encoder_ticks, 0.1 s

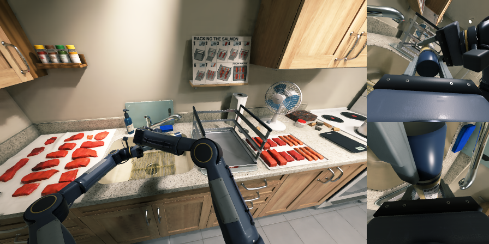R joints -24 66 30 55 -92 89 -35, 654 5 306, 57 -51 -65, 81 23 53, 55. L joints 40 78 64 64 21 61 -79, 634 89 299, 15 -97 17, -88 -6 47, 50. Torso joints 504. Base. Head -8 32. Camera 63 -11 810, 84 -12 -53, -14 -99 0
1779,2797,2388,2672,1000,3059,1647,55,2500,2935,2774,2779,2284,2746,1151,50,504,0,0,2048,1958,2413

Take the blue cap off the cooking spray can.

1778,2798,2388,2670,1001,3060,1645,43,2500,2937,2776,2779,2286,2748,1150,40,504,0,0,2048,1958,2413
